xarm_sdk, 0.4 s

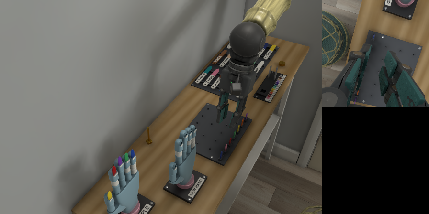R 478 193 128, -5 23 -97, 97 23 0, 26. Camera 106 793 791, 55 -50 -67, -70 -72 -3
arm.set_servo_cartesian([478.1, 192.7, 127.7, -180.0, -13.6, 103.0])
arm.set_gripper_position(199)

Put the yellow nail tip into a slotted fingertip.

arm.set_servo_cartesian([481.2, 137.2, 76.0, -179.9, -13.4, 103.0])
